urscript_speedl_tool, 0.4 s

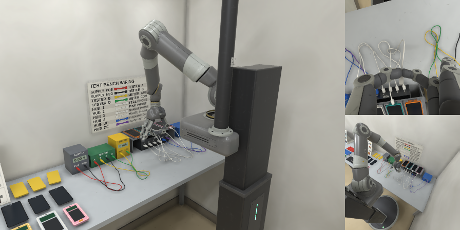R -82 545 1358, 7 100 -6, -88 3 -47, 0, tips 0 -13 158, 30 106 172, 0 7 161, -30 95 177. Base. Camera 721, 0 30 96, 100 -1 0

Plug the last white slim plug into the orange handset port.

speedl(in_tool([-0.189, 0.057, 0.090, 0.08, 0.03, -0.76]), a=5)
rq_move(255)
set_thumb([0.000, 0.000, 0.000])
set_index([0.000, 0.000, 0.000])
set_middle([0.000, 0.000, 0.000])
set_ring([0.000, 0.000, 0.000])
set_base([0.000, 0.000, 0.000])
